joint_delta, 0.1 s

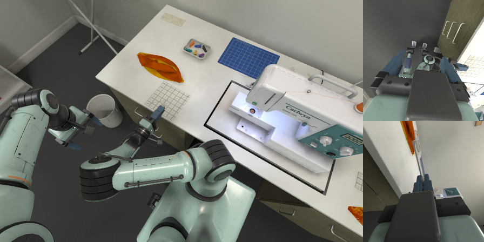R joints -54 77 -49 120 -53 63 77, 253 -288 65, -1 -100 -5, 0 -5 100, 7. L joints -35 29 -1 86 -22 71 42, 363 -21 215, 0 0 -100, 0 -100 0, 94. Torso joints 285. Camera -14 -48 782, 20 -32 -93, -85 -53 0

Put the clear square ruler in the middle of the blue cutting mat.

R515419418563431436489493
